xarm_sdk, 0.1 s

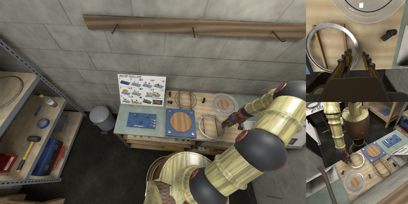R 493 -341 819, 0 0 -100, 9 -100 0, 35. Base. Camera 44 198 1811, 49 9 -87, 17 -98 0
arm.set_servo_cartesian([492.5, -340.9, 819.4, 179.9, -0.1, 5.1])
arm.set_gripper_position(224)
base.move(0.0, 0.0, 0.0)

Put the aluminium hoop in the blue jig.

arm.set_servo_cartesian([492.3, -340.8, 816.0, 180.0, -0.1, 5.1])
base.move(0.1, 0.1, 0.0)
